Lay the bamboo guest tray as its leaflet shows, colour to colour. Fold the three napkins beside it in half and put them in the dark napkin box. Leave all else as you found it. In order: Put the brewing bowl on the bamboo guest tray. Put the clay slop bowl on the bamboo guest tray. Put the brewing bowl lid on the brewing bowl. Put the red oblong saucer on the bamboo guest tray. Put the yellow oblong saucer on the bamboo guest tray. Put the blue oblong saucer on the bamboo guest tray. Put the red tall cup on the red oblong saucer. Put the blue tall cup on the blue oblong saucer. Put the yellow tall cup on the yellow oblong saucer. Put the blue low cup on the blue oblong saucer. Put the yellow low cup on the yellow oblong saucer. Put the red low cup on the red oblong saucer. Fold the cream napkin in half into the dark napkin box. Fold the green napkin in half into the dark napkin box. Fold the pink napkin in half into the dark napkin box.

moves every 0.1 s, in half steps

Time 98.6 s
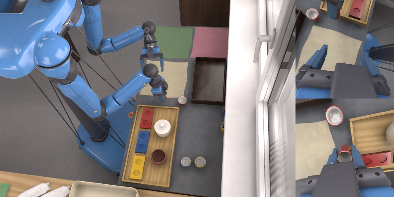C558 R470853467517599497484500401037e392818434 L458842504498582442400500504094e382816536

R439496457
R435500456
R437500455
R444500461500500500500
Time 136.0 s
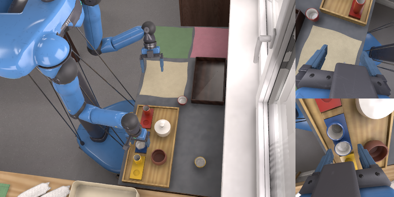C558 R441853405505600499596495474070e368816438 L457842504498582442400500504094e382816536

R549474489500512496500
R569488482500516498500
R579496479502518500500
R583498479502520498500
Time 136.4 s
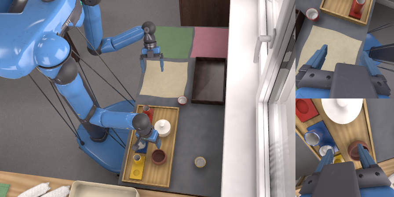C558 R456851401506600499592494462070e381818432 L458842504498582443400500504094e382816536

R583498477500520498500
R583500473500518500500
R581502471502518502500
R581504471502516502500
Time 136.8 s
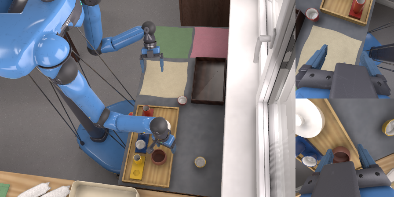C558 R475851394505600499586496449070e399817424 L458842504498582442400500504094e382816536

R580506469500516502500
R578506468500516502500
R578506468500514502500
R578508470500514502500
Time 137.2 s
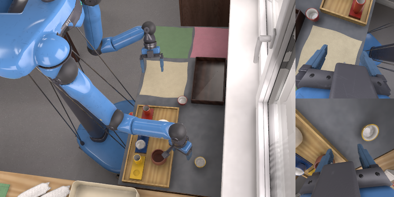C558 R492853387502600499579498439070e416812417 L458842504498582443400500504094e382816536

R576508470500514502500
R570508470500514502500
R559512475500514502500
R545520481500510500500
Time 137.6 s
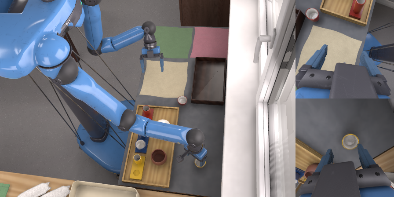C558 R507856381500600500572500431070e432803411 L458842504498582443400500504094e382816536

R529530490500506500500
R518536495
R510538497
R506536498
